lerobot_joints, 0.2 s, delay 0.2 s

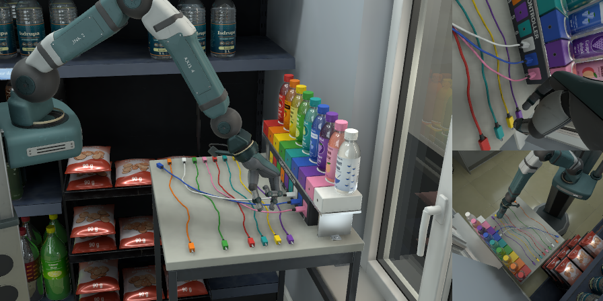R joints 37 46 105 -6 -47, 518 -362 80, -16 -43 -89, 98 0 -18, 10, tips 15 29 124, 15 64 125, 6 44 74. Torso joints 733. Base. Camera -174 -1384 752, 45 80 -39, 87 -48 1
{"j1.pos": 36.8, "j2.pos": 46.3, "j3.pos": 104.6, "j4.pos": -6.2, "j5.pos": -47.4, "grip.pos": 10, "thumb_x.pos": 15.2, "thumb_y.pos": 29.2, "thumb_z.pos": 124.2, "index_x.pos": 15.4, "index_y.pos": 64.2, "index_z.pos": 125.3, "middle_x.pos": 6.2, "middle_y.pos": 43.8, "middle_z.pos": 74.2, "t1.pos": 732.5, "forward.pos": 0.0, "left.pos": 0.0, "turn_left.pos": 0.0}

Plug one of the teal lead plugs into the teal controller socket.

{"j1.pos": 40.4, "j2.pos": 48.2, "j3.pos": 105.4, "j4.pos": -11.6, "j5.pos": -35.7, "grip.pos": 10, "thumb_x.pos": 15.0, "thumb_y.pos": 29.3, "thumb_z.pos": 124.2, "index_x.pos": 16.1, "index_y.pos": 64.2, "index_z.pos": 125.2, "middle_x.pos": 6.0, "middle_y.pos": 44.0, "middle_z.pos": 73.8, "t1.pos": 732.5, "forward.pos": 0.0, "left.pos": 0.0, "turn_left.pos": 0.0}
